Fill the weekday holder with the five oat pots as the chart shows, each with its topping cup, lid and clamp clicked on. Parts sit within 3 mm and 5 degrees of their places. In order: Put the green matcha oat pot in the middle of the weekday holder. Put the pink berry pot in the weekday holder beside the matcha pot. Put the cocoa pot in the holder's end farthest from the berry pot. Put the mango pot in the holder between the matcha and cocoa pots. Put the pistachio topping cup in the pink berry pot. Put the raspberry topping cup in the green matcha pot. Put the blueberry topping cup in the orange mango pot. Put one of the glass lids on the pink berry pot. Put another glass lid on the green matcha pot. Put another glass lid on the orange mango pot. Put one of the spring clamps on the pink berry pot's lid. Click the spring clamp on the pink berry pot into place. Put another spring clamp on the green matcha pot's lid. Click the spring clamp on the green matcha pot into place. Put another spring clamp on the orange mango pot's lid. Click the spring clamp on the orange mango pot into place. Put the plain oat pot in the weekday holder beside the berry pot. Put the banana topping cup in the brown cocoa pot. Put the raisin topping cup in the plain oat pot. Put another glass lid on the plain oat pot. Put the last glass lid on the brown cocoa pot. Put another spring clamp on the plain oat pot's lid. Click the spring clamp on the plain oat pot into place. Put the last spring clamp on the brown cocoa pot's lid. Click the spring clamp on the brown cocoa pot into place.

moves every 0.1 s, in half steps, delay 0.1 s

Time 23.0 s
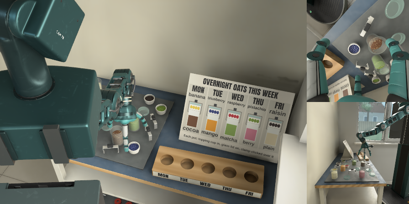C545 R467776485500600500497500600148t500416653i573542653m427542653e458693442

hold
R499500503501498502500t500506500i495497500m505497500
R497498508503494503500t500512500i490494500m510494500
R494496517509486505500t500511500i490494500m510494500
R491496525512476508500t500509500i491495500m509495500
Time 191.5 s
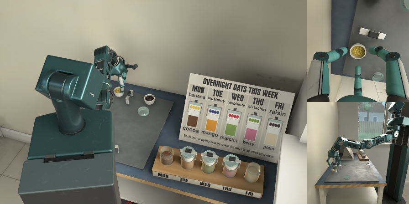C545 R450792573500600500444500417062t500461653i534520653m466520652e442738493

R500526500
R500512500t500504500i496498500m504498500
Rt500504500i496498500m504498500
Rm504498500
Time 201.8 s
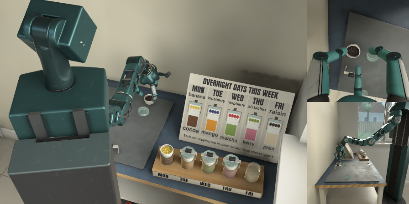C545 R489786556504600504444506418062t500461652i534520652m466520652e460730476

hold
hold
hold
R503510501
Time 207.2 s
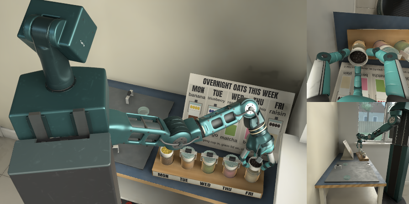C545 R589773445504600495429507570047t500468652i528516652m472516652e512722437

hold
R500502500
R502506499
R502508499i491494497m509496497
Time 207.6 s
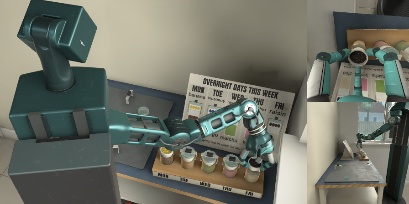C545 R589774445504600495429507570047t500468652i528516652m472516652e512722437

R500510500
R500510500
R500510500
R500508500
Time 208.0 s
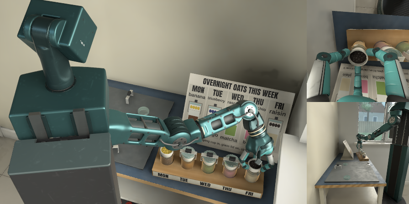C545 R589776445504600495429507570047t500468652i528516652m472516652e512722437

R498508501
R498508501
R500510500
R500510500
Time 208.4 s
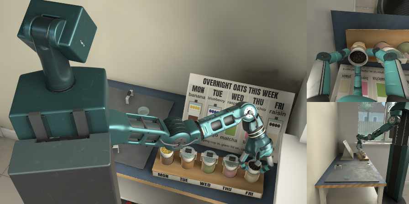C545 R589778445504600495429507570047t500468652i528516652m472516652e512722437

R500508500
R500506500
hold
hold
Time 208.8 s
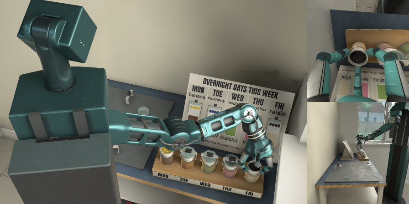C545 R589779445505600495429507570048t500468652i528516652m472516652e512722437

R500500500t500504499i495497499m505498499
R500498500t500501500i499500500m501500500
Rt500499500i501500500m499500500
R500496500t500498500i501501500m499501500
R498484501t500498500i502501500m498501500
R494470502t500497500i502501500m498501500
R480448511500498500500t500497500i503501500m497502500
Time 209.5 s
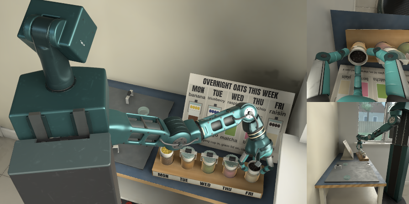C545 R589777445505600495429507570052t500466652i530517652m470517652e512723437

R463434523500494500500
R440442536500488500500t500496500i503502500m497502500
R419460550501486502500
R409482555501482502500i502501500m498501500
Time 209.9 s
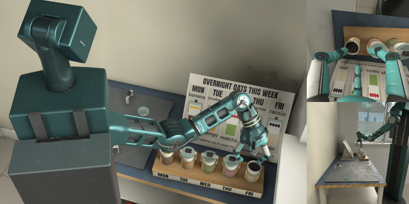C545 R579765451506600495425507566060t500461652i533519652m467519652e504731440

R406498558501478502500
R405510556501476502500
R405514556499476503500
R405514556499474503500
